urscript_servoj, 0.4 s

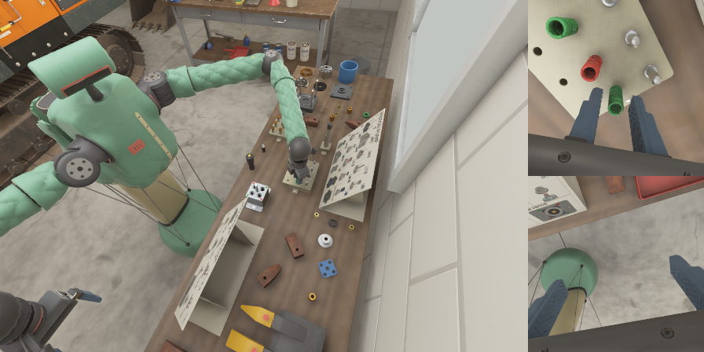R joints 27 103 -8 119 -70 101 -153, 507 -580 359, 0 0 -100, 0 -100 0, 110. L joints 91 43 -98 101 89 -83 106, 791 184 68, 0 0 -100, 74 -67 0, 29. Torso joints 650. Base. Camera 968 -386 984, -30 48 -83, 90 42 -8
servoj([0.4777, 1.7973, -0.1333, 2.0832, -1.2168, 1.7671, -2.6622]) # right
rq_move(0) # right
servoj([1.5926, 0.7575, -1.7079, 1.7712, 1.5566, -1.4401, 1.8480]) # left
rq_move(187) # left
set_torso([0.650])
set_base([0.000, 0.000, 0.0000])

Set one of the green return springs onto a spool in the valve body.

servoj([0.4785, 1.7973, -0.1341, 2.0832, -1.2167, 1.7671, -2.6621]) # right
servoj([1.5906, 0.7569, -1.7083, 1.7697, 1.5546, -1.4394, 1.8474]) # left
rq_move(231) # left
